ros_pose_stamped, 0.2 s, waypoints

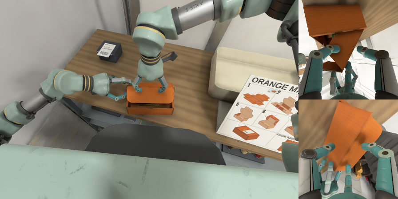R 412 35 1040, 7 0 -100, -100 -5 -7, 76, tips 0 -46 146, 40 23 147, -40 24 146. L 434 148 985, 38 -75 -54, 82 54 -17, 50, tips 0 33 147, 29 -16 147, -28 -16 146. Base. Head 5 60. Camera 92 10 1477, 50 5 -87, 9 -100 0
right_pose: {position: {x: 0.4123, y: 0.0349, z: 1.0404}, orientation: {x: -0.726, y: 0.687, z: -0.024, w: 0.023}}
right_gripper: {position: 0.0761}
right_thumb: {thumb_x: 0.0000, thumb_y: -0.0457, thumb_z: 0.1465}
right_index: {index_x: 0.0398, index_y: 0.0229, index_z: 0.1465}
right_middle: {middle_x: -0.0401, middle_y: 0.0236, middle_z: 0.1461}
left_pose: {position: {x: 0.4340, y: 0.1479, z: 0.9847}, orientation: {x: 0.379, y: 0.792, z: -0.292, w: 0.380}}
left_gripper: {position: 0.0499}
left_thumb: {thumb_x: 0.0000, thumb_y: 0.0331, thumb_z: 0.1467}
left_index: {index_x: 0.0288, index_y: -0.0161, index_z: 0.1466}
left_middle: {middle_x: -0.0283, middle_y: -0.0164, middle_z: 0.1462}
base: {forward: 0.0000, left: 0.0000, turn_left: 0.000}
head: {pan: 0.095, tilt: 1.044}

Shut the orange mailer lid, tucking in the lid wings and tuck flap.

right_pose: {position: {x: 0.3989, y: 0.0333, z: 1.0242}, orientation: {x: -0.723, y: 0.689, z: -0.032, w: 0.031}}
right_gripper: {position: 0.0764}
right_thumb: {thumb_x: 0.0000, thumb_y: -0.0459, thumb_z: 0.1465}
right_index: {index_x: 0.0404, index_y: 0.0234, index_z: 0.1469}
right_middle: {middle_x: -0.0406, middle_y: 0.0242, middle_z: 0.1457}
left_pose: {position: {x: 0.4344, y: 0.1467, z: 0.9853}, orientation: {x: 0.379, y: 0.792, z: -0.292, w: 0.380}}
left_gripper: {position: 0.0496}
left_thumb: {thumb_x: 0.0000, thumb_y: 0.0333, thumb_z: 0.1465}
left_index: {index_x: 0.0290, index_y: -0.0168, index_z: 0.1468}
left_middle: {middle_x: -0.0273, middle_y: -0.0174, middle_z: 0.1462}
base: {forward: 0.0000, left: -0.0002, turn_left: 0.000}
